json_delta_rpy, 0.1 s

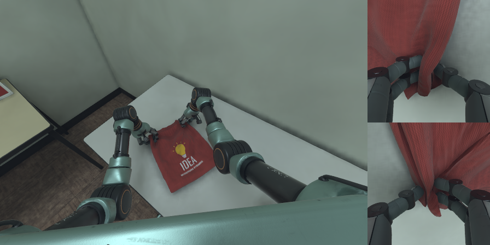R 608 -67 20, 4 29 -96, -44 87 24, 15, tips 0 -16 144, 12 16 144, -12 16 145. L 512 127 19, -3 -29 -96, -44 86 -25, 12, tips 0 15 143, 12 -15 145, -12 -14 145. Base. Head -6 54. Camera 125 -7 710, 58 -6 -81, -10 -100 0

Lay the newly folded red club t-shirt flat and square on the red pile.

{"right": {"position": {"x": -0.6, "y": 1.0, "z": -0.1}, "rotation": {"roll": 0.6, "pitch": 0.3, "yaw": 0.1}, "grip": 0.15, "thumb": {"thumb_x": 0.0, "thumb_y": 3.9, "thumb_z": -0.6}, "index": {"index_x": 0.0, "index_y": -1.9, "index_z": -0.3}, "middle": {"middle_x": 0.0, "middle_y": -2.8, "middle_z": -0.1}}, "left": {"position": {"x": 0.3, "y": -1.1, "z": -0.2}, "rotation": {"roll": -0.8, "pitch": -0.5, "yaw": 0.2}, "grip": 0.17, "thumb": {"thumb_x": 0.0, "thumb_y": 0.7, "thumb_z": 1.3}, "index": {"index_x": 0.0, "index_y": 1.1, "index_z": 0.4}}}
